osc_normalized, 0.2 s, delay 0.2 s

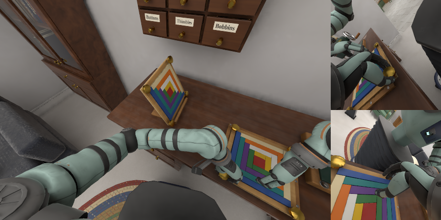R 289 -293 78, -1 0 -100, -64 77 0, 41, tips 13 12 104, 20 66 105, 6 66 105. L 277 -171 39, -2 -5 -100, 33 94 -5, 27, tips 13 -20 104, 20 -60 106, 6 -60 105. Base. Head 11 41. Camera 196 6 516, 56 15 -81, 19 -98 -5

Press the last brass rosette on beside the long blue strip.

[0.000, 0.000, 0.000, 0.000, 0.000, 0.000, -0.02, 0.000, 0.000, 0.000, 0.000, 0.000, 0.000, 0.000, 0.000, 0.000, -0.006, 0.003, -0.008, 0.000, 0.000, 0.000, 0.70, 0.000, 0.000, 0.000, 0.000, 0.000, 0.000, 0.000, 0.000, 0.000, 0.000, 0.000, 0.000, 0.000, 0.000]
